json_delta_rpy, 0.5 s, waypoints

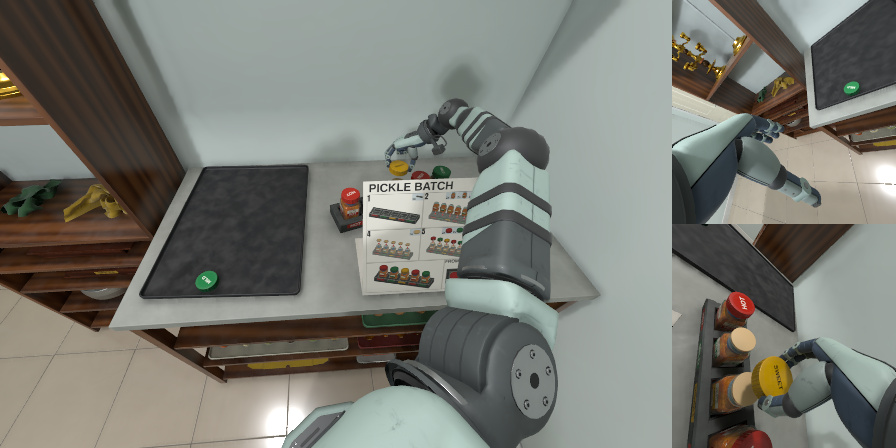R 500 -607 169, 1 1 -100, 91 42 1, 49, tips 12 8 104, 20 70 105, 5 69 105, -8 36 47. L 379 227 322, 0 0 -100, -100 0 0, 81, tips 13 10 103, 18 -89 104, 3 -89 105, -11 -90 102. Base. Head -39 49. Camera 114 -51 641, 51 -41 -75, -63 -78 0

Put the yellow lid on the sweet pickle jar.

{"right": {"position": {"x": -10.7, "y": 1.3, "z": -43.7}, "grip": 0.42, "thumb": {"thumb_x": 2.0, "thumb_y": 18.0, "thumb_z": -2.0}, "index": {"index_x": -0.8, "index_y": -8.6, "index_z": -0.1}, "middle": {"middle_x": 0.0, "middle_y": -9.9, "middle_z": -1.7}, "ring": {"ring_x": 0.0, "ring_y": 0.1, "ring_z": 0.0}}, "left": {"position": {"x": 0.6, "y": 0.1, "z": -0.3}}, "base": {"forward": -0.1, "left": 0.0, "turn_left": 0.0}, "head": {"pan": 0.1, "tilt": 0.0}}
